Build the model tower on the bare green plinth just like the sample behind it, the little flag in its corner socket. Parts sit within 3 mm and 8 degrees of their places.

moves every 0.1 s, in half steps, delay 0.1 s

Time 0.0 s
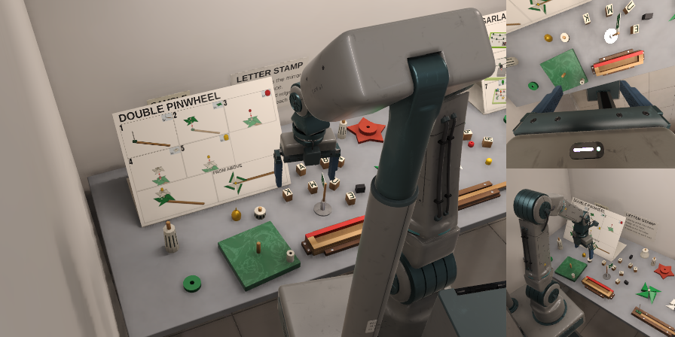C544 R527725474500600500598500518110e562610415

hold
B500500495
B502500483
B503500466
B504500450
R503500501 B505500438
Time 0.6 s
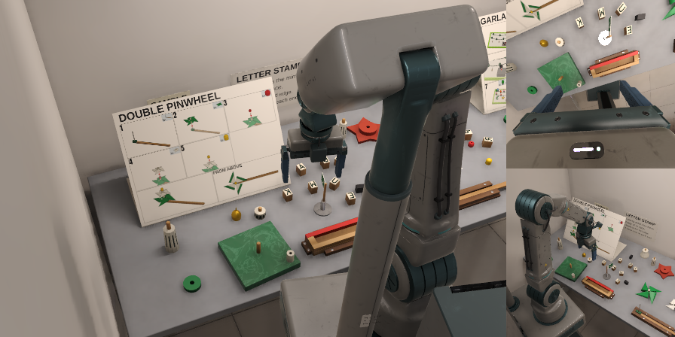C544 R535725479500600500600500509110e564610417

B506500432
B507500431
B506500433
B505500440
B504500452
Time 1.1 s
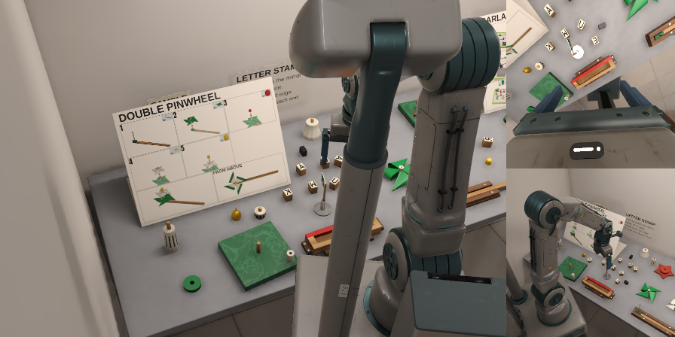C544 R559725488500600500599500485110e572610421

B503500467
B502500484
R497500499
hold
hold
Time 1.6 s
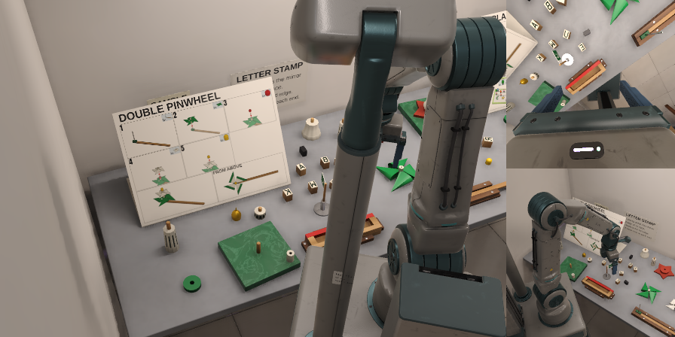C544 R566725490500600500598500479110e574610422

hold
hold
R505498519500500500464
R509500541
R514510570
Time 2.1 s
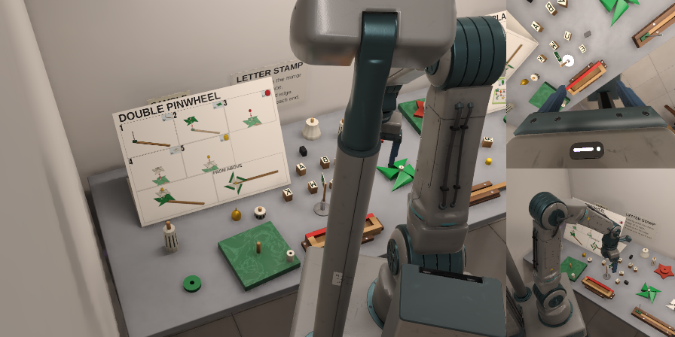C544 R566725494500600500598500479074e574610425

R518520587
R522528597
R522532598500502500500
R521534599
R521536599
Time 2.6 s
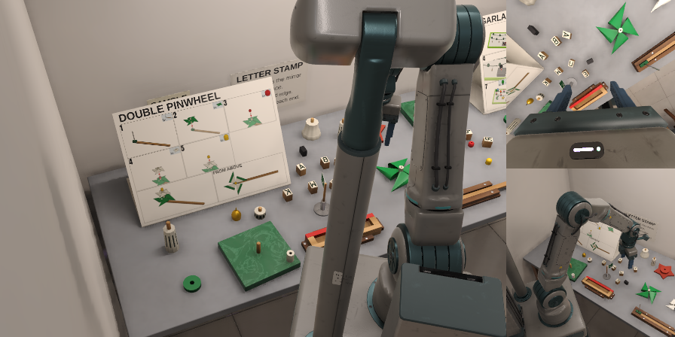C544 R572732519500600499598500478074e575619449

R521538599
R520540597502502499500
R520542597
R521542595
R521544595
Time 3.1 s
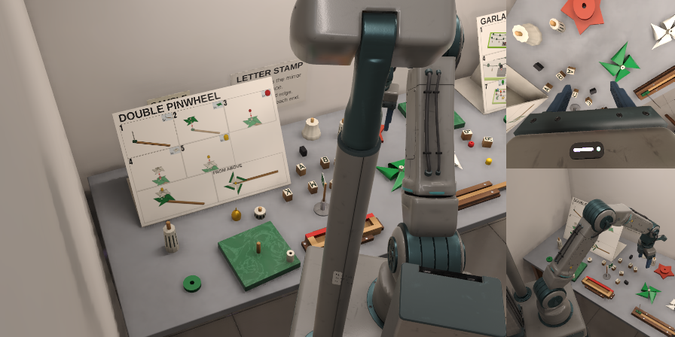C544 R578744545500600499597500477074e577636472

R519546595
R518550594502502499500
R518552592
R518552587
R516554582
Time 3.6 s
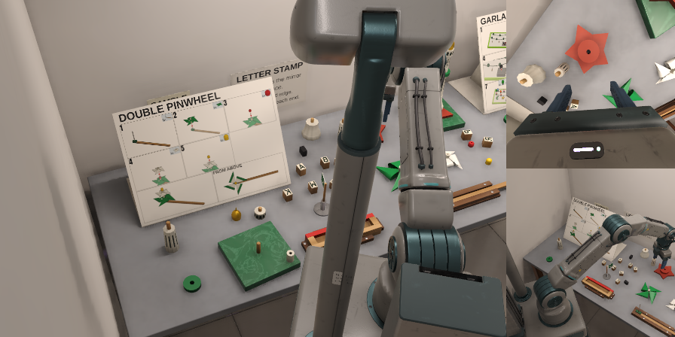C544 R583757569500600499597500476074e580661490

R514550565
R510540548
R505522526
hold
hold
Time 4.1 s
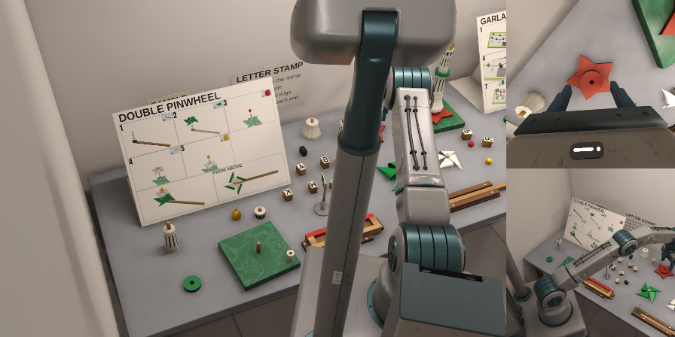C544 R586766580500600500597500476074e581678497

hold
R500524496
R503548490
R503554492
R501542497
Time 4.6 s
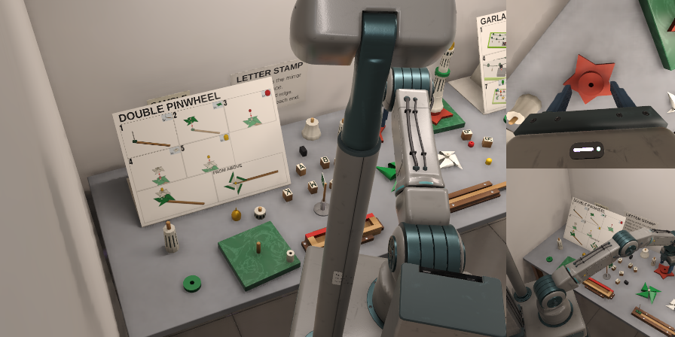C544 R586774579500600500597500476074e581681497

R500522500
hold
R500500500
hold
R500500500500500500460
R500498500500500500460
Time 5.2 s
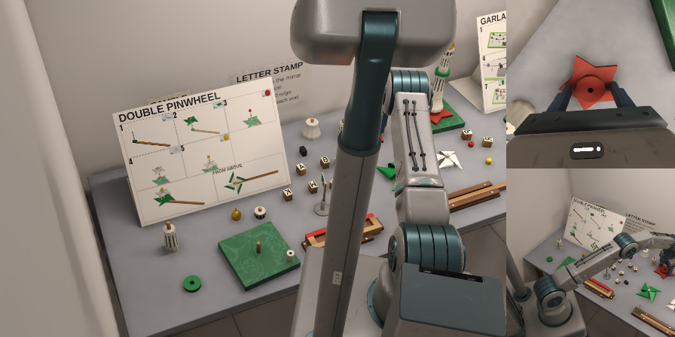C544 R586777579500600500597500476074e581683498

R500498500500500500460
R500500500500500500490
R500496500500500500490
R500476500500500500490
R499452498
R495426493500498500500
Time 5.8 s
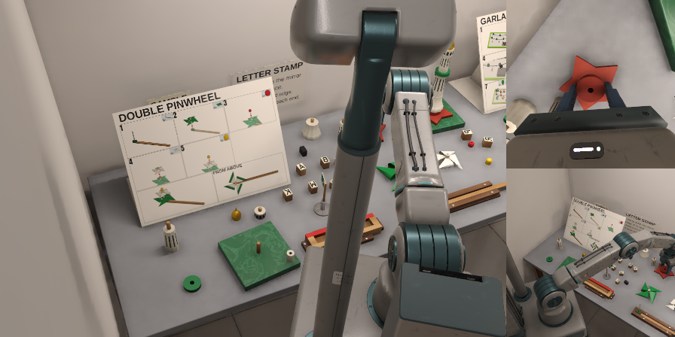C544 R586773579500600500597500476052e581679497

R491406488500496500500
R486396480500496500500
R482398468498494501500
R473406457498492501500
R464416445500492500500
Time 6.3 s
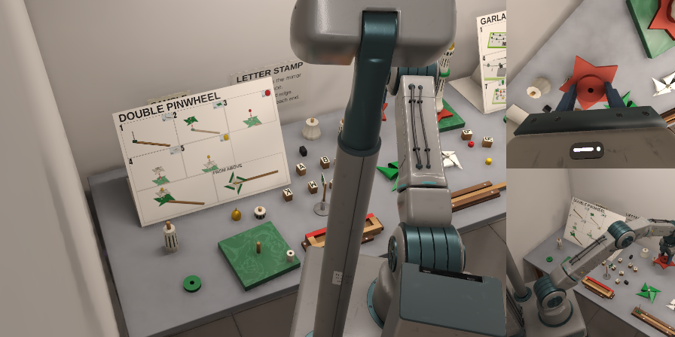C544 R582748573500600500598500480052e579658488

R453430432500494500500
R447446422498494501500
R442464415498492501500
R439478412498490501500
R438490410500490500500
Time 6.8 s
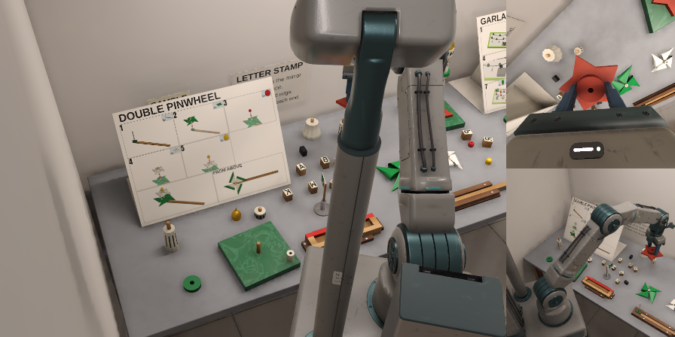C544 R568733554500600501599500487052e573636472

R440498409500492500500
R440506409498492501500
R441512411498490501500
R439518412500490500500
R441520411500492500500
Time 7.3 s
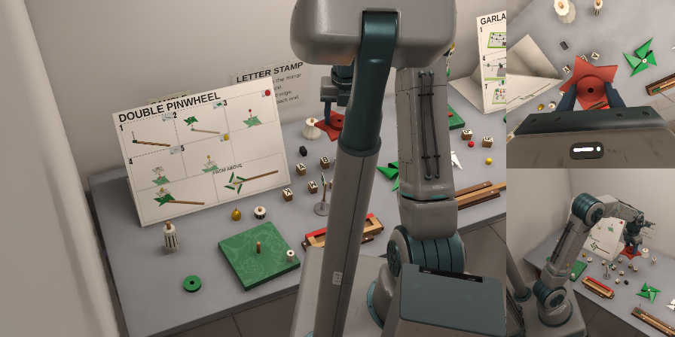C544 R551735530500600500600500496052e567624457

R441524411498492501500
R441526413498490501500
R440528414500490500500
R440530416500492500500
R442532415499492498500
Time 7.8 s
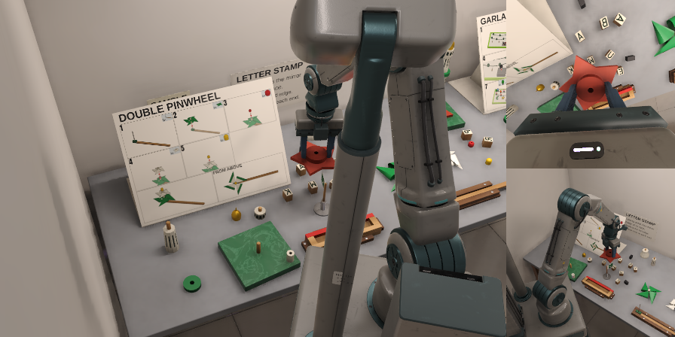C544 R534742506500600501600500504052e560620449

R442532415500492500500
R442534415500492500500
R444534414498492501500
R442534415498492501500
R442532415500492500500
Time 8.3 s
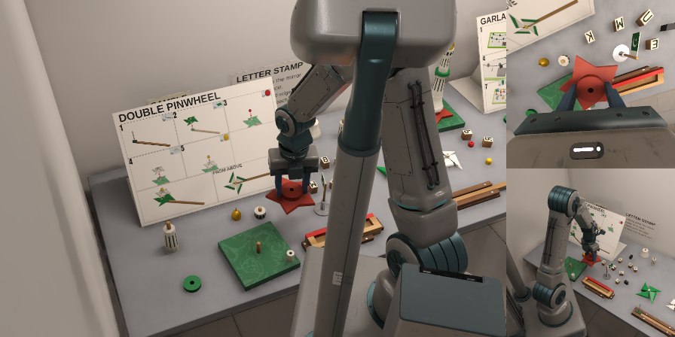C544 R518751483500600500599500512052e551620444

R443528417500494500500
R446524420500494500500
R453516432
R463510448
R480504471498498501500
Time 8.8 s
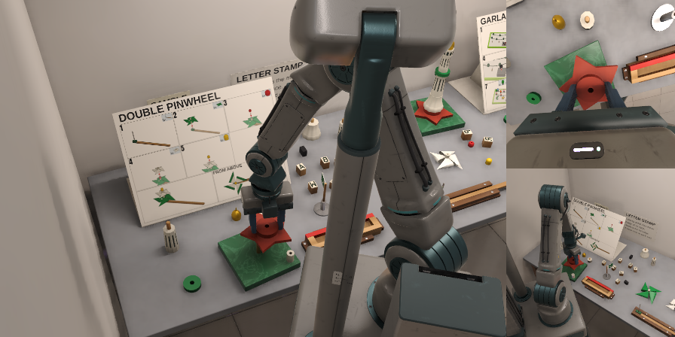C544 R503758463500600501599499517052e539622438

hold
hold
hold
hold
R495512504
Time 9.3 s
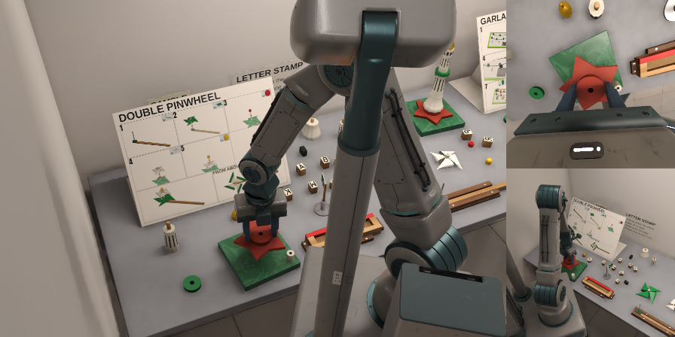C544 R502758461500600500598500518052e539622438

R493522509
R492522507
R497516503
R500518500
R500522500
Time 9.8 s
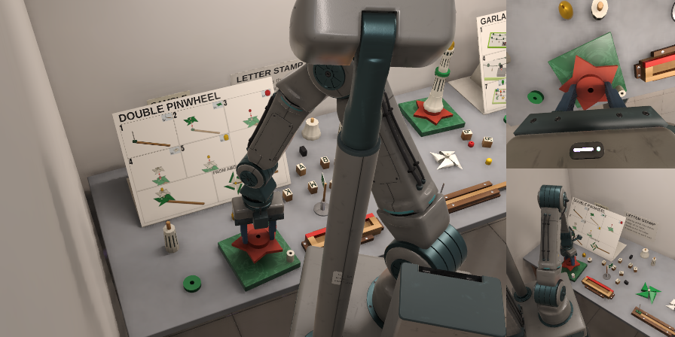C544 R501763462500600500598500518052e535626441

R500528500
R500530500
R500528500
R500524500
R502514499
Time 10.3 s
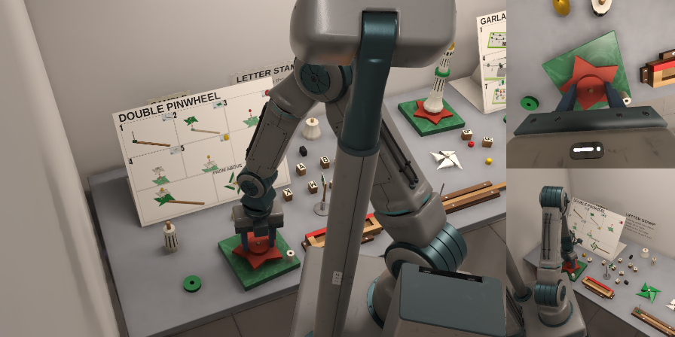C544 R501770462500600500598500518052e529630445

hold
R502500499
hold
R500500500500500500526
hold
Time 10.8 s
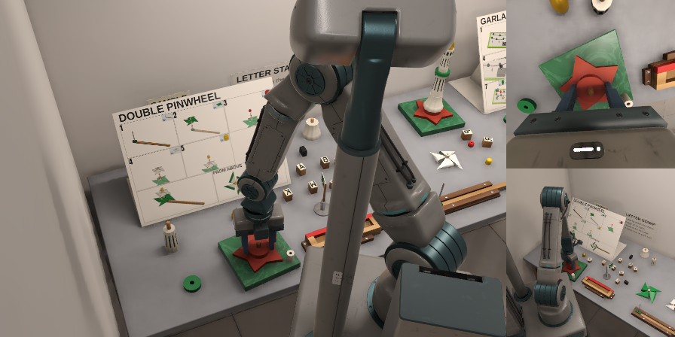C544 R501772462500600500598500518070e529631445

hold
hold
R503496501
R506474504
R514448508
R523422517
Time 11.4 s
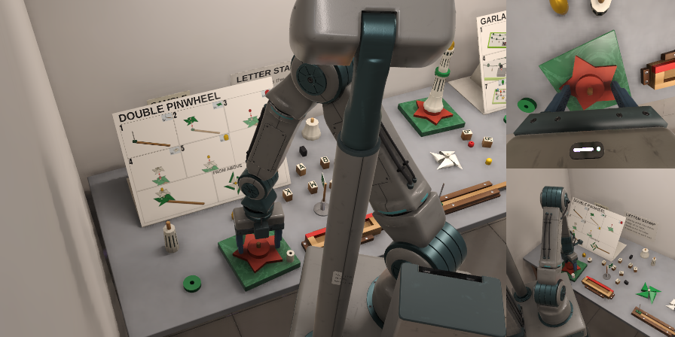C544 R501768462500600500598500518078e534627443

R530410529
R535408542
R540416553500502500500
R543428569
R546444583
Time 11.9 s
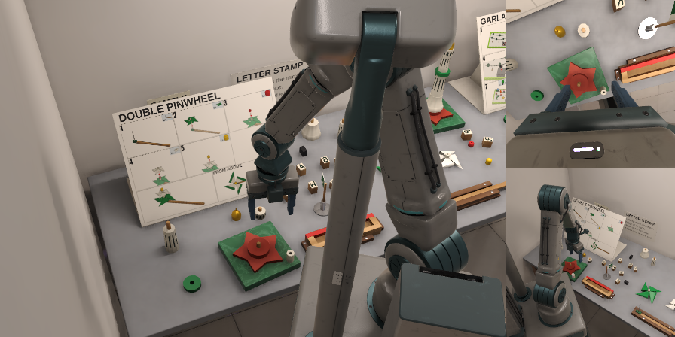C544 R511745473500600500599500517078e553616436

R546462594
R546476598
R545492601
R542502604500502500500
R540512605
